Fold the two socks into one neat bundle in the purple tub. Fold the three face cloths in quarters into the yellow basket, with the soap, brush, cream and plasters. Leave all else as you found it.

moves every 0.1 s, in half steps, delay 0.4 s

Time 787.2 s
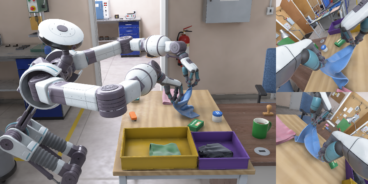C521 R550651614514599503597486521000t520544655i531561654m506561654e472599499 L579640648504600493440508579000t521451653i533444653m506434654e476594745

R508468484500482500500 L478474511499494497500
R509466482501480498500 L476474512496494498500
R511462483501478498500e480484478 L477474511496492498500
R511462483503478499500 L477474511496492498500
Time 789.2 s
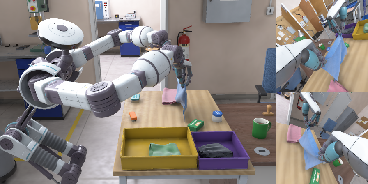C521 R561619602511599513563483576000t521544655i531561654m506561654e465595492 L559620655514598489424518563000t520451653i533444653m506434654e457584763

hold
hold
hold
hold
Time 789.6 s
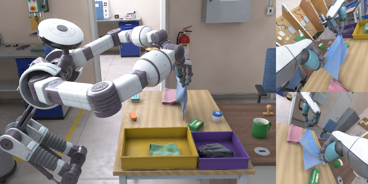C521 R562619602511599513562483576000t521544655i531561654m506561654e465595492 L559620655514598489424518562000t520451653i533444653m506434654e457583763

hold
hold
hold
hold
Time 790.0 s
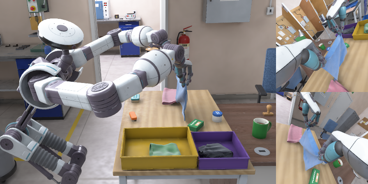C521 R561619602511599513563483576000t521544655i531561654m506561654e465595492 L559620655514598489424518562000t520451653i533444653m506434654e457583763

hold
hold
hold
hold
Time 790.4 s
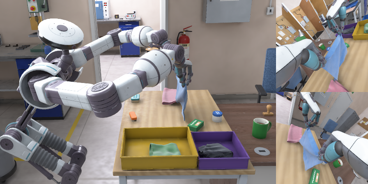C521 R561619602511599513563483576000t521544655i531561654m506561654e465595492 L559620655514598489424518562000t520451653i533444653m506434654e457583763

hold
hold
hold
hold
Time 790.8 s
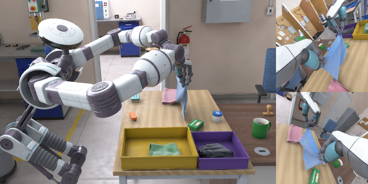C521 R561619602511599513563483576000t521544655i531561654m506561654e465595492 L559620655514598489424518562000t520451653i533444653m506434654e457583763

hold
hold
hold
hold
hold
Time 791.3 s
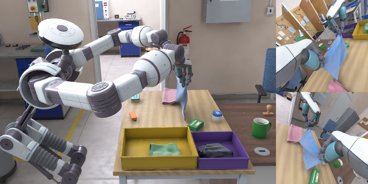C521 R561619602511599513563483576000t521544655i531561654m506561654e465595492 L559620655514598489424518562000t520451653i533444653m506434654e457583763

hold
hold
hold
hold
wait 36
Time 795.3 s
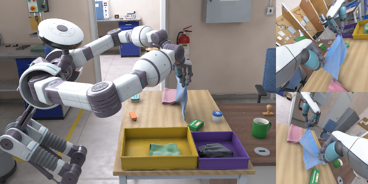C521 R561619602511599513563483576000t521544655i531561654m506561654e465595492 L559620655514598489424518562000t520451653i533444653m506434654e457583763

R494502499 L495502502
R486506502 L487506503
R477512502 L478510504
R470516502500502500500 L472512506502500501500
R462520503499502502500 L466514505
R461520502e482498482 L462516503502502501500e481500515
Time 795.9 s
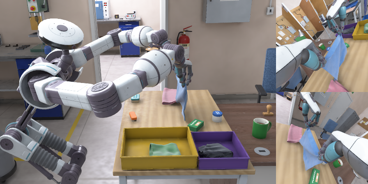C521 R560620602511599513563483576000t521544655i531561654m506561654e465595492 L558621655514598489424518562000t520451653i533444653m506434654e456584764

R458522503499502502500 L461520502501502503500e481500515
R459522501 L461520502501502503500
R459524501 L461520502
R460528500497500501500 L461524502501502503500
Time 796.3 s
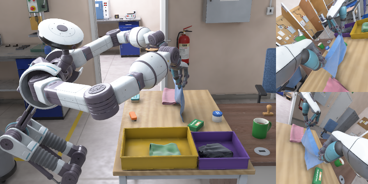C521 R553623603510599513563484576000t521544655i531561654m506561654e462596488 L551624656513599490424517563000t520451653i533444653m506434654e453585767

R460526500496500503500 L460526500503500504500
R460524500 L461526498
R460524500498500504500 L461526498e482502513
R461526498e483504485 L459526497501502503500
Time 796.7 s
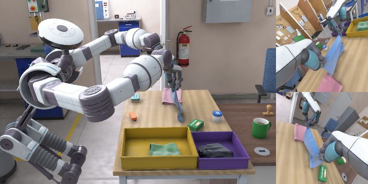C521 R545628603511599512564484575000t521544655i531561654m506561654e458597484 L543628657512599490425516564000t520451653i533444653m506434654e449586771

R461526498e481502484 L458526499503502504500
R460526500497500501500 L461526498
R460530500496498503500 L461530498
R462528499 L462528499502500501500
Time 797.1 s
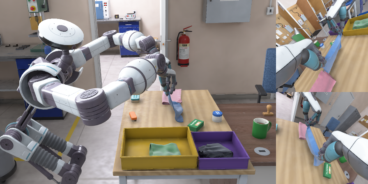C521 R537633603509599511565486575000t521544655i531561654m506561654e455598481 L536633657511599491424514564000t520451653i533444653m506434654e446587774

R462528499498500504500 L462528501503500504500
R461528498 L462528499
R462528499 L462530499503500504500
R462530499496500503500e488504489 L465530498
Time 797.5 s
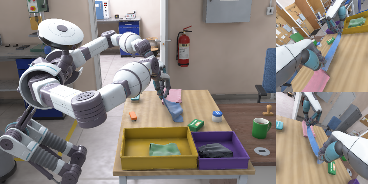C521 R529639603508599509564488576000t521544655i531561654m506561654e451600478 L528638656510599492424513564000t520451653i533444653m506434654e443589776

R467528499e490500493 L467526499e491506504
R471524499 L471524499501500503500e489500508
R478518500 L478518500e494502504
R483514498499500502500 L483516498
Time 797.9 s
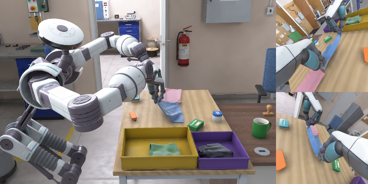C521 R520645602507599508565490575000t521544655i531561654m506561654e448602476 L519645656508599494424510564000t520451653i533444653m506434654e441592778

R491506500 L491506500
hold
hold
hold
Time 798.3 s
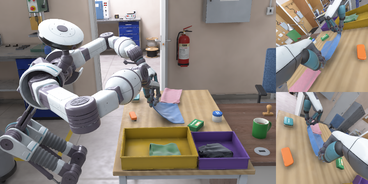C521 R516649602506600507565491575000t521544655i531561654m506561654e447603474 L514649656507600494424509564000t520451653i533444653m506434654e439593779

hold
hold
hold
hold
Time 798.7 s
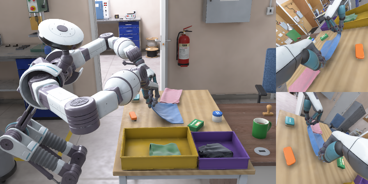C521 R515650602506600507565491575000t521544655i531561654m506561654e447603474 L514650656507600494424509564000t520451653i533444653m506434654e439593779

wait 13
R508500497 L507500499502500501500
R517500497499500502500 L515500497
R527502496 L526502493502500501500
R532504494497500501500 L532506494502500501500
R538508492496500503500 L538508495503500504500
R540508496496500503500 L543508495503500504500
R544510498496500503500e522496518 L545508496503500504500e529492479
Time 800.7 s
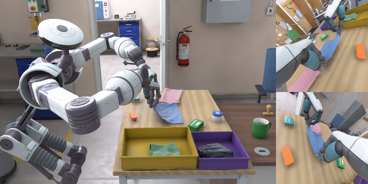C521 R519650602505600506565492576000t521544655i531561654m506561654e448603475 L517650655506600495424508565000t520451653i533444653m506434654e441592778

R544512498496500503500e522496518 L544512498504500502500e525490481
R541516499496500503500e520496517 L540516500504500502500
R539522502496500503500e525502522 L540518500503500504500
R539522502496500503500 L541522503503500504500
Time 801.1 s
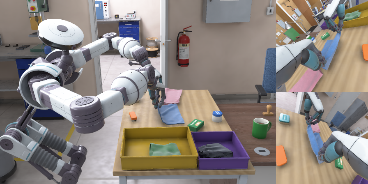C521 R527652601503600504565495576000t521544655i531561654m506561654e452603478 L526652654503600497424504565000t520451653i533444653m506434654e447592773

R539526502496500503500 L539528502504500502500
R540526500497500501500 L538528501504500502500
R538528501495500502500 L536526500503500504500
R535528502495500502500 L536528500504500505500
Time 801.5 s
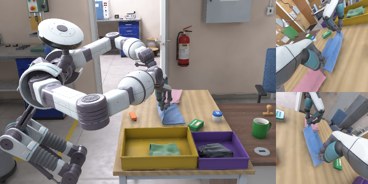C521 R534655601500600502565498576000t521544655i531561654m506561654e457603482 L533655654501600499424501565000t520451653i533444653m506434654e452591769

R533530501495500502500 L535530502504500505500
R531534500495500504500 L531534500504500505500e524504479
R529534501495500504500 L529534501504500502500e522506480
R521532502494500504500 L524532501505500503500e521508481
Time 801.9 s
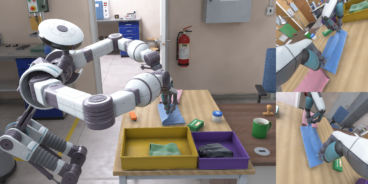C521 R543662601498600498565502576000t521544655i531561654m506561654e462605487 L541662654498600502424497565000t520451653i533444653m506434654e458593765

R518532500495500502500e514502516 L517530502504500505500e517508484
R513526500496500503500 L511526501e514504487
R509518500497500501500 L509518500502500501500e509504491
L504510500
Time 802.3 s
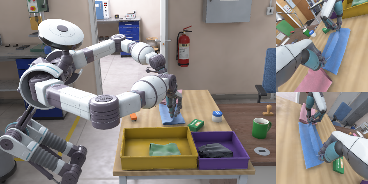C521 R548668602495600496565506576000t521544655i531561654m506561654e466608491 L546668655495600504424493565000t520451653i533444653m506434654e463595761

L502502501
hold
hold
hold
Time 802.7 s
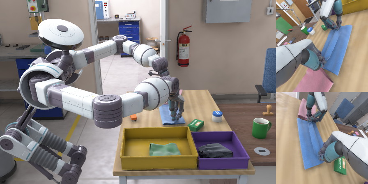C521 R550672602494600493565509576000t521544655i531561654m506561654e468608494 L548672655493600506425491565000t520451653i533444653m506434654e465596759

hold
L500500500
hold
hold
hold
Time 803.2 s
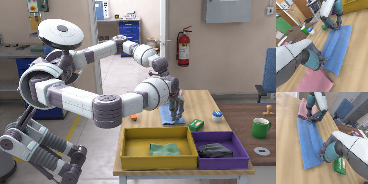C521 R550672602495600494565508576000t521544655i531561654m506561654e468608493 L548672655494600506425491565000t520451653i533444653m506434654e465596759

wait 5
R503502499t504534486 L497500501t504471488i496509496
Rt503522491i499494497m500502498 L495502502t503483493i497503498m500500498
Rt501496498i499516502m500516501 L493502501t502509499i498482503m500482501
R502500501t500475499i499533501m500536501 L493502501t501530501i499463502m500470501
Rt501472500i499536499m500534501 Lt503533502i499462501m501472501
Rt500474500m500522500 L498500499t500526501i498472498m501481500
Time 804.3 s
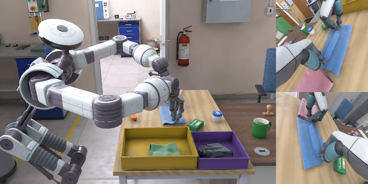C521 R550672601495600494565508576000t521544655i531561654m506561654e468608494 L548672655494600506425491565000t520451653i532443653m506434654e464596759

Rt500489499m500509499 Li499484497m500493499
Ri500503500m500503500 Li499490498m500497499
Rm500501500
R500500500 Li500499500m500500501
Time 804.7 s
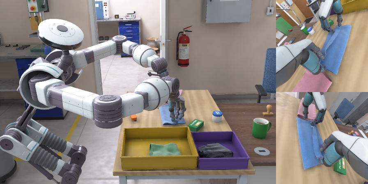C521 R550672602494600493565509576057t522520654i529597655m506597655e468608494 L547672655494600506425491565056t522479654i530404655m506402655e464596760

R503498499 L502498501i501504501m500501500
R505496498 L504494500i501505501
R507494499 L507492499i500505501m500501500
R506494501 L507494499
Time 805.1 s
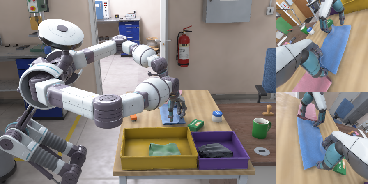C521 R550672602495600493565509576064t521516653i529600655m506600654e468608494 L547672655494600506425491565067t521484654i529395653m506399654e464596760

R506492501 L506494501
R506490501 L506492501
R509480500 L507480499
R509470500 L510468498
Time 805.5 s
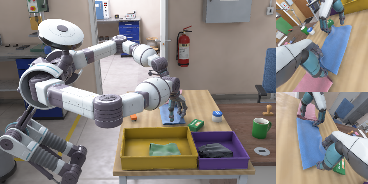C521 R551671601494600493565509576064t521516653i529600655m506600654e468608494 L548671655494600506425491565064t521484654i530400654m506400654e464596759

R509460500 L512460499e503478495
R509460500 L509460500
R510460498 L509460500
R510464498e504480506 L509462500
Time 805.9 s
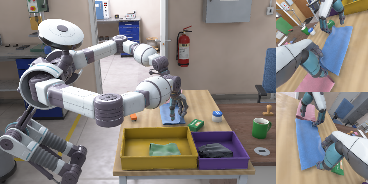C521 R553667601494600493565509576064t521516653i529600655m506600654e469607495 L549667655494600506425491565063t521484654i530401654m506400655e465595759

R507476499 L507476499
L502492501
hold
hold
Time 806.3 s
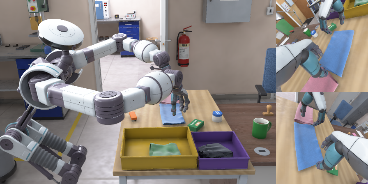C521 R554660601495600493565508576064t521516653i529600655m506600654e470604496 L551660655494600506425491565063t521484654i529401654m506400655e465591758

hold
L500496504500494500500
L500494513500486500500
L498490521499480497500
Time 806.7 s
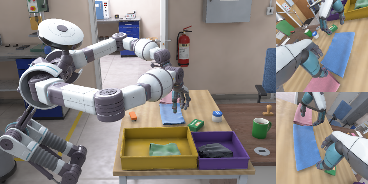C521 R555658601494600493565509576064t521516653i529600655m506600654e470603496 L552658655494600506425491565063t521484654i529401654m506400655e465591758

L498488526498474495500
L498484530498468495500
L499484533498464495500e478484518
L498484535500464496500e478482516
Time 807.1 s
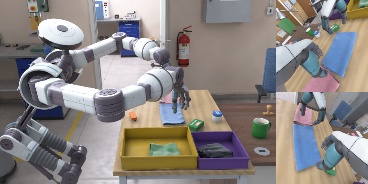C521 R555658601494600493565509576064t521516653i529600655m506600654e470603496 L551657658494600505418492557063t521484654i529401654m506400655e463590759

L498486535500464496500e482486513
L497488532500462496500e486490511
L497490532498462495500e486492511
L497490532500462496500e489494508
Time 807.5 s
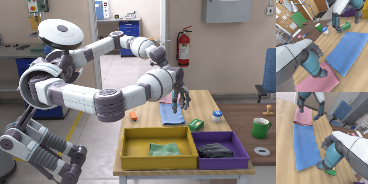C521 R555658601494600493565509576064t521516653i529600655m506600654e470603496 L551654664496600503408495538063t521484654i529401654m506400655e459587763

L499492533500464496500e494494504
L499494529500464496500e497494501
L499496529500462496500e497492501
L497498528500462496500e503494495
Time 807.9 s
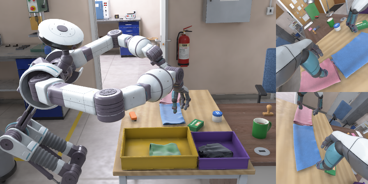C521 R555658601494600493565509576064t521516653i529600655m506600654e470603496 L551652670499600501401499512063t521484654i529401654m506400655e455586765

R500500500 L498498526500462496500e502492496
L501498525501464498500
L501500525500464500500
L501502525502462501500
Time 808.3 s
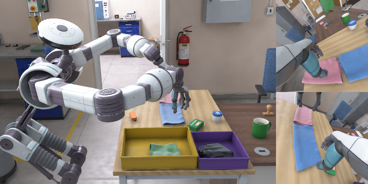C521 R555658601494600493565509576064t521516653i529600655m506600654e470603496 L551651676502600500401502485063t521484654i529401654m506400655e455585766

L502504523502462501500
L502504523502462501500e520492479
L500506522502462501500e516488481
L500504522502462501500
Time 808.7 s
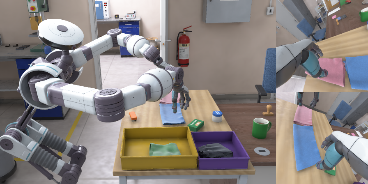C521 R555658601495600493565509576064t521516653i529600655m506600654e470603496 L551651682503600500409503459063t521484654i529401654m506400655e456584764

L500506522502462501500
L503508521502462501500
L503512521502464501500
L501512521500464500500e519500480
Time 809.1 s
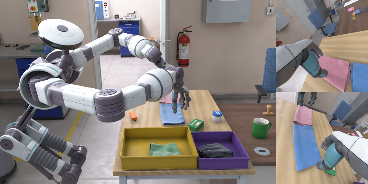C521 R555658601494600493565509576064t521516653i529600655m506600654e470603496 L551651687503600501423503436063t521484654i529401654m506400655e459583761

L499512520499462502500e520500479
L500512518501462503500e520500479
L500516518502464501500e523508476
L503514517502466501500e518506482
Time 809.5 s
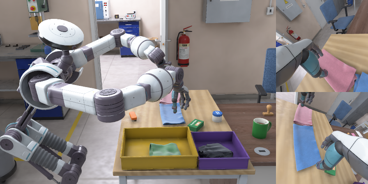C521 R555658601495600493565509576064t521516653i529600655m506600654e470603496 L551654692502600501445502416063t521484654i529401654m506400655e463584758

L502514514500470500500
L502510510500476500500
L499510506502482501500
L501504503
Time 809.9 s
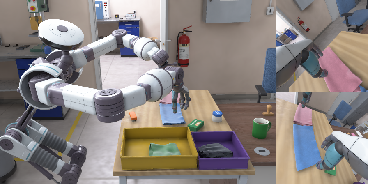C521 R555658601495600493565509576064t521516653i529600655m506600654e470603496 L551656695501600502468502405063t521484654i529401654m506400655e467584754

hold
hold
hold
L500506500
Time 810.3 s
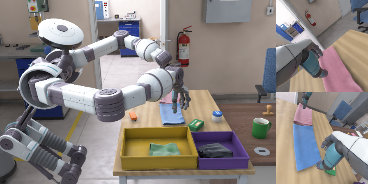C521 R555658601494600493565509576064t521516653i529600655m506600654e470603496 L551658697501600502478503402063t521484654i529401654m506400655e469586752

L502514501
L502526501
L504534500
L504538500e507512495
L504538500e507512495
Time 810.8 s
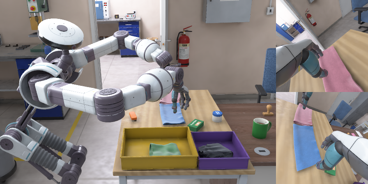C521 R555658601495600493565509576064t521516653i529600655m506600654e470603496 L551659697501600503478503403063t521484654i529401654m506400655e469586752

L503538499e506514496
L503536499e505516498
L502528501e503510499
L502520501
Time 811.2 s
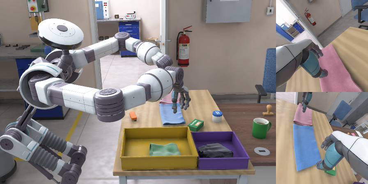C521 R555658601495600493565509576064t521516653i529600655m506600654e470603496 L552666697501600503478503403063t521484654i529401654m506400655e470589751

hold
hold
L500500500
hold
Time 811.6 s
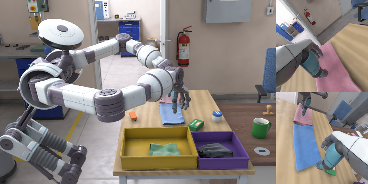C521 R555658601495600493565509576064t521516653i529600655m506600654e470603496 L553672697501600503478503403063t521484654i529401654m506400655e471592751

hold
L500504500
L500506500
L500510500
L500510500
L500510500
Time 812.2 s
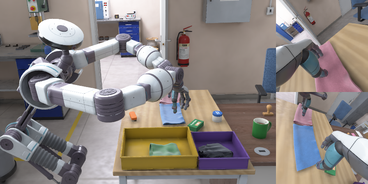C521 R555658601495600493565509576064t521516653i529600655m506600654e470603496 L553673697501600503478503403063t521484654i529401654m506400655e471592750

L500508500
L500510500
L500510500
L500510500
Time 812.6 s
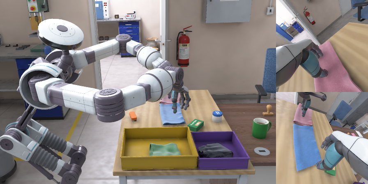C521 R555658601495600493565509576064t521516653i529600655m506600654e470603496 L553675697501600503478503403063t521484654i529401654m506400655e472593750

hold
hold
Lt500498500i500503500m500504500
Lt500496500i500505500m500505500
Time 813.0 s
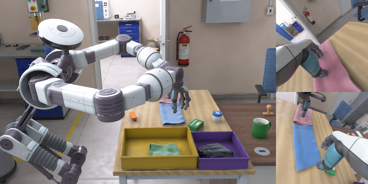C521 R555658601495600493565509576064t521516653i529600655m506600654e470603496 L553676697501600502478502403063t521484653i529401654m506400655e472594750

L499510502m500505500
Lt500495500i500505500m500505500
Li500505500m500505500
Lm500505500
Lt500495500i500504500m500505500
Li500505500m500505500
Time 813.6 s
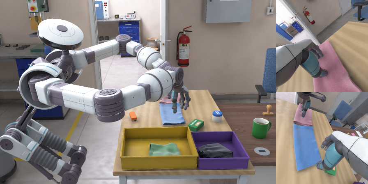C521 R555658601495600493565509576064t521516653i529600655m506600654e470603496 L553676696501600502478502403057t521483653i529405654m506405655e472594751

Lt500494500m500505500
Lt500494500i501505500m500505500
Lt501493500i501505500m500505500
Lt501493500i500505500m500505500
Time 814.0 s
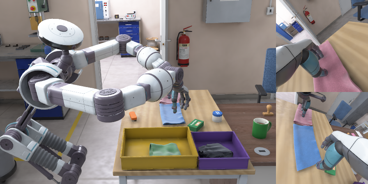C521 R555658601495600493565509576064t521516653i529600655m506600654e470603496 L553676696501600502478502402052t521482654i529409654m506410654e472594751

Lt501493499i500505500m500505500
Lt500492499i500505500m500505500
Li500505500m500505500
Lt500494500i500505500m500505500
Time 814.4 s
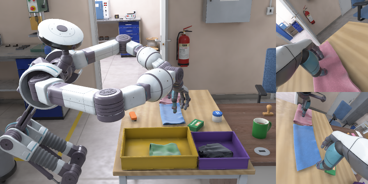C521 R555658601495600493565509576064t521516653i529600655m506600654e470603496 L553676696501600502478502403042t521478654i530416655m506416654e472594751

Lt500494500i500505500m500505500
Lt501494500i500506500m500505500
Lt501493500i500506500m500505500
Lt501498500i500506500m500505500
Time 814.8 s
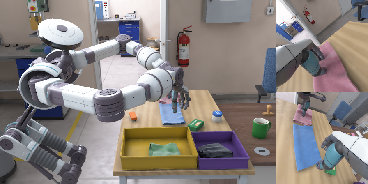C521 R555658601495600493565509576064t521516653i529600655m506600654e470603496 L553676697501600502478502403033t521474653i530420655m506421655e472594751

Li500507500m500506500
Li500507500m500506500
Li500508499m500506500
L500510500i500508499m500506500
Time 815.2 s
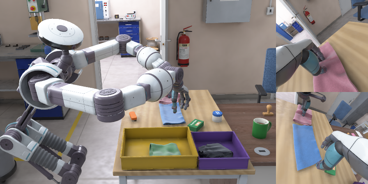C521 R555658601495600493565509576064t521516653i529600655m506600654e470603496 L553676697501600502478502403023t521470654i530426655m506427655e472594751

Li500508499m500506500
Lm500506500
Lt501485498i500508497m500504498
Lt502474494i499512495m500506496
